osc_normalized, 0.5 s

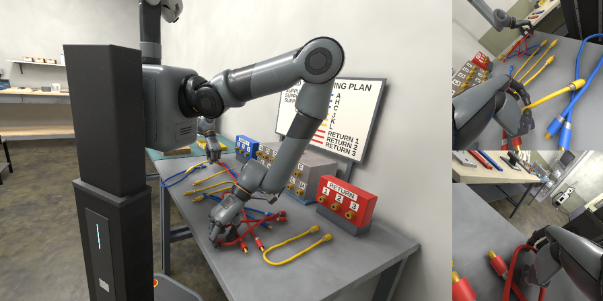R -1 -327 828, 0 0 -100, -88 48 0, 13, tips 14 28 115, 26 70 116, 6 44 70, -13 41 62. L 436 -13 865, 1 -1 -100, 55 84 0, 0, tips 18 -34 108, 24 -53 110, 6 -45 63, -14 -43 56. Base. Camera -492 -557 1279, 85 43 -30, 47 -88 8

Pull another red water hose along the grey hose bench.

[0.000, 0.000, 0.000, 0.000, 0.000, 0.000, -0.12, 0.023, -0.056, 0.001, 0.006, 0.055, 0.007, 0.000, -0.003, 0.015, 0.001, -0.001, 0.009, 0.000, 0.000, 0.000, 0.000, 0.000, 0.000, 1.00, 0.000, 0.000, 0.000, 0.000, 0.000, 0.000, 0.000, 0.000, 0.000, 0.000, 0.000, 0.000, 0.000, 0.000, 0.000]
